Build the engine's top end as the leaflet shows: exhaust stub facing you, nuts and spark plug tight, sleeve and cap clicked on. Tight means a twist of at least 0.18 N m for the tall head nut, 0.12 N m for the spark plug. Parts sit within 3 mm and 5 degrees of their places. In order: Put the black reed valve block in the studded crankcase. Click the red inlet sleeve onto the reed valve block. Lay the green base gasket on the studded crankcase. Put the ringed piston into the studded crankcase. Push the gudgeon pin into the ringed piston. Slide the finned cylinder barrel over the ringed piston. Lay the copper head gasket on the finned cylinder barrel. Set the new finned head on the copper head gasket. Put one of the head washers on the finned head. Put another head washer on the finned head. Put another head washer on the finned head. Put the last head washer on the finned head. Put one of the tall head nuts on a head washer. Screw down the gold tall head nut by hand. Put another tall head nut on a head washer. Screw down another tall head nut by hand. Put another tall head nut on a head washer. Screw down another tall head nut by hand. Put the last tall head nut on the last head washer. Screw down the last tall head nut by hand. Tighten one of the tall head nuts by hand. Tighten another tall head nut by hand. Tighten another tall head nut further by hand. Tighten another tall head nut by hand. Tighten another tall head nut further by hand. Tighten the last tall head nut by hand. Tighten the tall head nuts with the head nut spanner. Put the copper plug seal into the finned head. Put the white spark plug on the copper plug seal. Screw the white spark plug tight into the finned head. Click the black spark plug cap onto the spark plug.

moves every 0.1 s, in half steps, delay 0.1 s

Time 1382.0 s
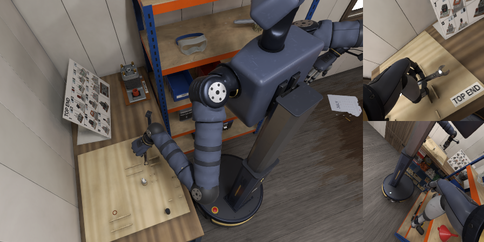C556 R668723462500600500412500453096t515488623i521606624m504606625r487607622l472604602e690623420 L449751380511598517596485522002t517467607i519445608m506455563r490457556l478458551e516696312

B467500500
B481500500
hold
hold
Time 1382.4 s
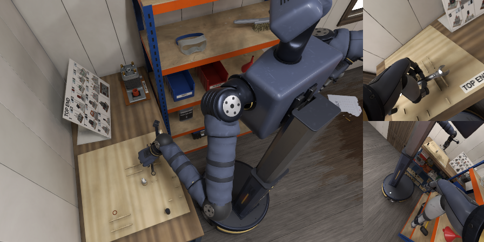C556 R678723449500600500412500453096t515488623i521606624m504606625r487607622l472604602e698623408 L458751367511598517597486522002t517467607i519445608m506455563r490457556l478458551e525696300

Lt501493495i501504498
hold
hold
hold
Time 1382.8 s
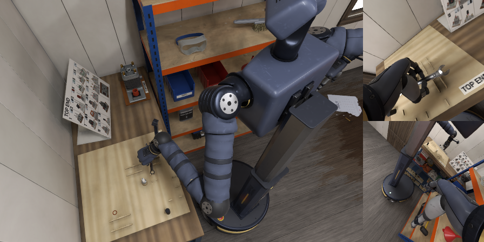C556 R676723451500600500412500453096t515488623i521606624m504606625r487607622l472604602e698623408 L457751368511598517596485522002t518467607i519445608m506455563r490457556l478458551e525696300

hold
hold
hold
hold
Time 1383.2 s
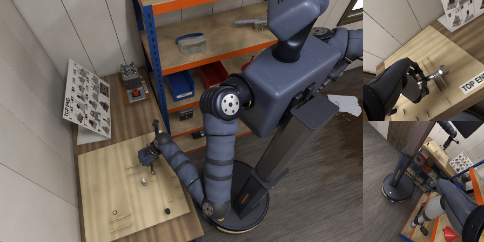C556 R677723451500600500412500453096t515488623i521606624m504606625r487607622l472604602e698623408 L457751368511598517596485522002t518466607i519445608m506455563r490457556l478458551e525696300

hold
hold
hold
hold
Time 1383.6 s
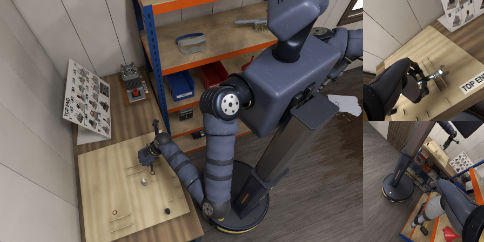C556 R677723450500600500412500453096t515488623i521606624m504606625r487607622l472604602e698623408 L457751368511598517596485522002t518466607i519445608m506455563r490457556l478458551e525696300

hold
L513508487500496500500
L526518471498492500500
L534524463498492500500
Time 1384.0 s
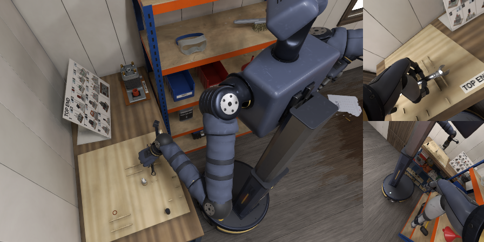C556 R676723451500600500412500453096t515488623i521606624m504606625r487607622l472604602e698623408 L459753366511598517596485524002t518466607i519445608m506455563r490457556l478458551e526696300

L536526463498492500500
L538526460498490499500
L536526461498490499500e548482493
L534528463498490500500e544484496
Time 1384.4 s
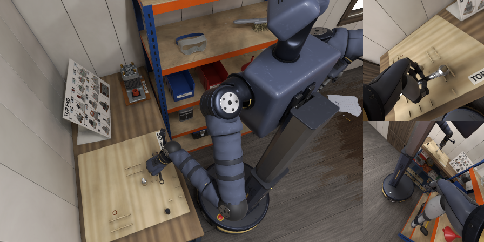C556 R677723450500600500412500453096t515488623i521606624m504606625r487607622l472604602e698623408 L466758359510598516594485530002t518466607i519445608m506455563r490457556l478458551e538693298

L533532465498490500500i500504499e543488500
L531538468498492500500
L528542471498494500500
L521546476
